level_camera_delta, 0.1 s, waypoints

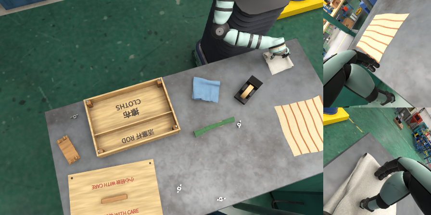R 673 1225 706, 1 100 0, 97 -1 24, 55, tips 13 5 105, 17 73 105, 4 73 105. L 850 1108 619, 0 99 10, 4 -10 99, 60, tips 12 -3 105, 18 -75 105, 3 -75 105. Base. Camera 2091, 1 95 31, 100 -1 0

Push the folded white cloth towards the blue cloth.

R462500508500500500501t500500500i500500500m500500500 L500499501500500500501t500501500i500500500m500500500 B500500500
